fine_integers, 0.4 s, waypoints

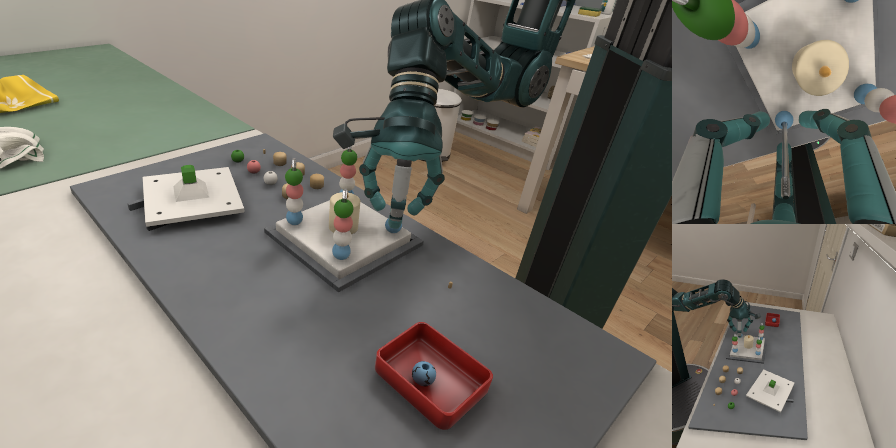R 330 261 77, 1 0 -100, -15 -99 0, 39, tips 0 -27 152, 25 14 153, -24 14 152. Base. Camera 425 835 429, -1 -83 -56, -100 -2 5
32981,26087,7704,-31317,2329,-81,3888,0,-2744,15204,2458,1419,15267,-2372,1370,15196,0,0,0

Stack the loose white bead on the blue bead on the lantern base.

33377,25796,16155,-31329,2460,-2,3837,0,-2670,15202,2452,1363,15230,-2286,1352,15192,12,-1,2
